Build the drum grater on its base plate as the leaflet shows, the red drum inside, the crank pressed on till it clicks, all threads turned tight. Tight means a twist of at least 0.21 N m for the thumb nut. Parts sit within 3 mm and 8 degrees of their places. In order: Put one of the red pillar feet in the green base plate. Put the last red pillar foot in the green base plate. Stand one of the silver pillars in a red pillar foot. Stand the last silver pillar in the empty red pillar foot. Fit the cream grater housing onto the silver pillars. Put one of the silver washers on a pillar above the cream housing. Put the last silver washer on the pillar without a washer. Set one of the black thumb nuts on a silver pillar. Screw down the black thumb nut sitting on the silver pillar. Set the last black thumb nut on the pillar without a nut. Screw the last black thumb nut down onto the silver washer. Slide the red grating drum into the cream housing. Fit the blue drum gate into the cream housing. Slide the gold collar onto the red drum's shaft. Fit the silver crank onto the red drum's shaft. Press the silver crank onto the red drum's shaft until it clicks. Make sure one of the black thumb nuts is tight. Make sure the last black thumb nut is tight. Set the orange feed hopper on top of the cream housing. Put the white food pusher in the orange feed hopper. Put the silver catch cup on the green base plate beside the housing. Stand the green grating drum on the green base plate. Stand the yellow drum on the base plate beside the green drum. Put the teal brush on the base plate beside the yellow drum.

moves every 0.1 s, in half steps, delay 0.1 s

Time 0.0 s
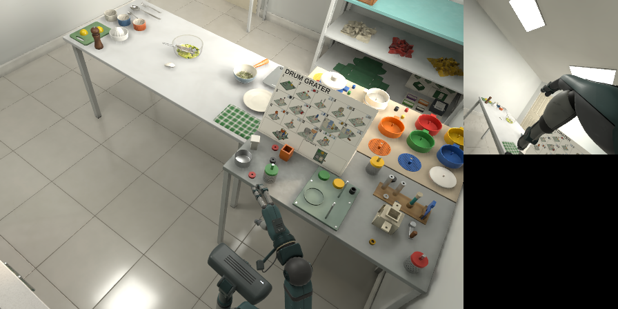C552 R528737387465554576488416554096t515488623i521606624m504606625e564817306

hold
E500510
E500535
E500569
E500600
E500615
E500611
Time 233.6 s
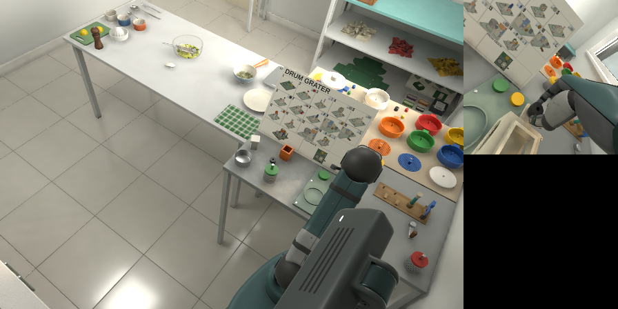C552 R636791453500600500559500581014t514526625i515565626m507544570e587673380

Rt502495500i499505500
Rt499496500i502504500
Rt491499500i509501500
Rt484504500i515496500
Rt482508500i516492500
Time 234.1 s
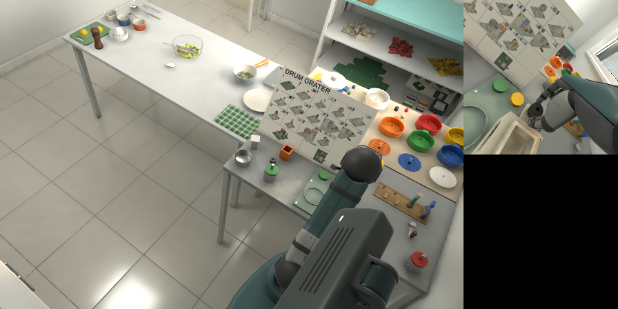C552 R636791453500600500559500581020t511521625i520570626m507544570e587672380

Rt489509500i510491500
Rt498510499i502491499
Rt506511499i495490498
Rt508510499i493490497
Rt508505500i495493498
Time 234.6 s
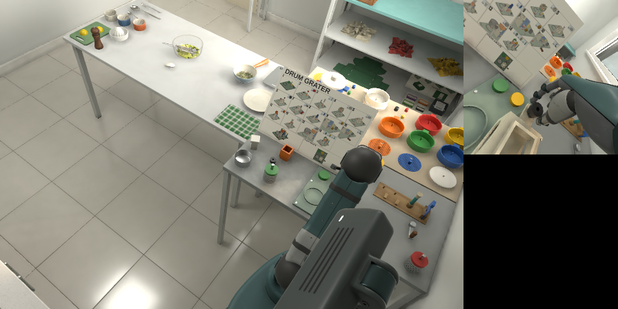C552 R636791453500600500559500581003t499533624i531559625m507544570e587673380

Rt508504500i495494498
Rt509503500i494495498
Rt511503499i493495497
Rt512504498i492495497
Rt513505498i492494497
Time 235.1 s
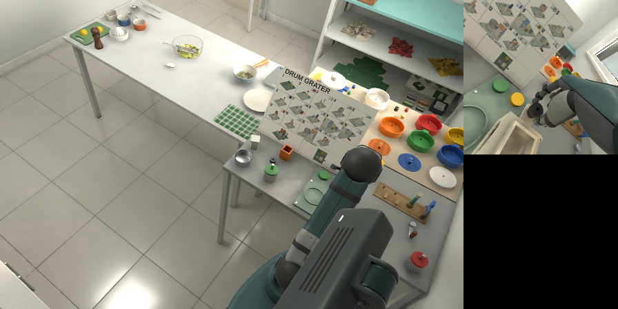C552 R636791453500600500559500581008t503530625i526562626m507544570e587673380

Rt512507498i492493498
Rt511508498
Rt509509498
Rt504498500i498502500
Rt503495500i499505500
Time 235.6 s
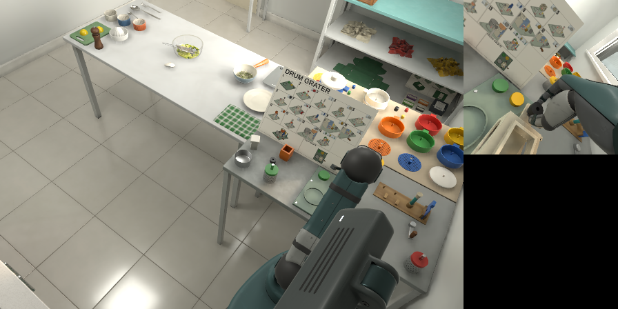C552 R636791453500600500559500581014t515526625i516565626m507544570e587673380

Rt500495500
Rt494498500i505503500
Rt486502500i512498500
Rt483507500i517493500
Rt486509500i513491500
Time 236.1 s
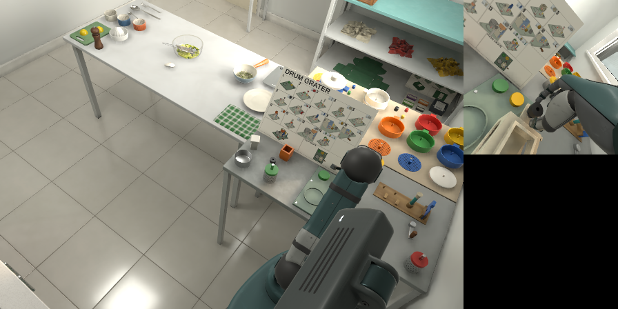C552 R636791453500600500559500581019t507522625i523569626m507544570e587672380

Rt494510500i505491499
Rt503510499i498491498
Rt508511499i494490497
Rt509506500i495493498
Rt508504500i495494498
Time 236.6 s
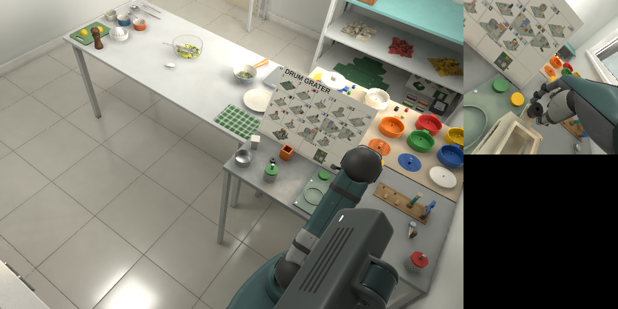C552 R636791453500600500559500581003t500534624i531559625m507544570e587673380

Rt509503500i494494498
Rt510503499i493495498
Rt511504499i492495498
Rt512505498i492495497
Rt513506498i493494497
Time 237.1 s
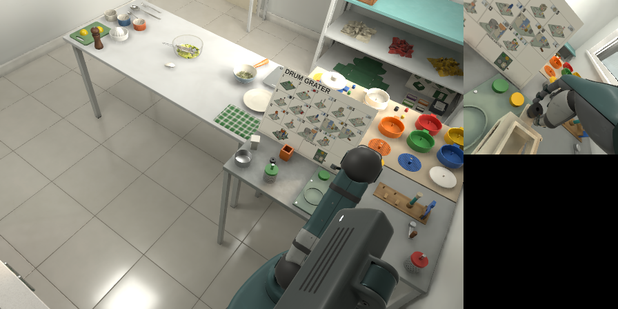C552 R636791453500600500559500581010t505528625i524563626m507544570e587673380

Rt512508498i494493497
Rt510509498i496492498
Rt505499500i496501500
Rt503496499i498504500
Rt502495500i499505500
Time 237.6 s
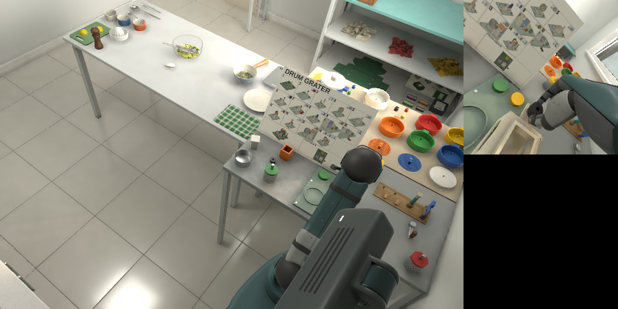C552 R636791453500600500559500581015t515525625i515566626m507544570e587673380

R500500500t497497500i503503500
Rt489500500i510500500
Rt483505500i516495500
Rt483509500i515492500
Rt491509500i509492500
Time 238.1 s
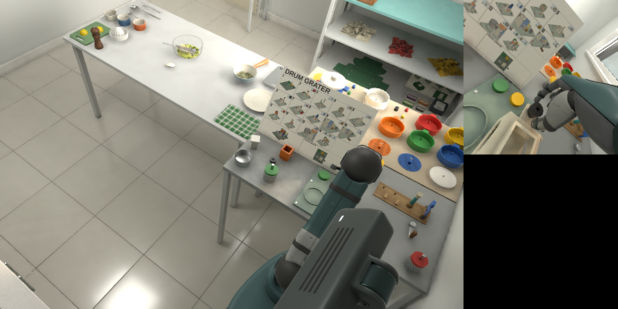C552 R636791453500600500559500581017t503523625i527567626m507544570e587673380

Rt500510500i500491499
Rt507511499i495490498
Rt508510499i494490497
Rt508505500i495493498
Rt509504500i495494498
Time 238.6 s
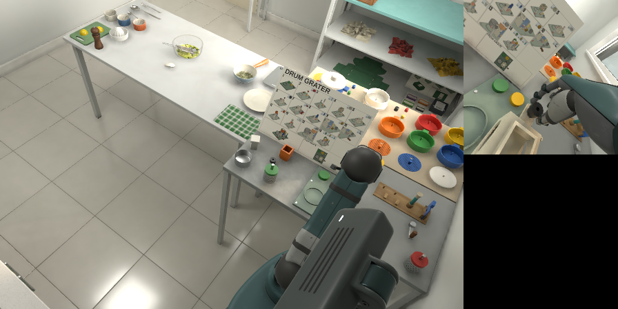C552 R636791453500600500559500581002t500534624i531559625m507544570e587673380

Rt510503500i494495498
Rt511503499i493495498
Rt512504498i492495497
Rt513505498i492494497
Rt513506498i492493497
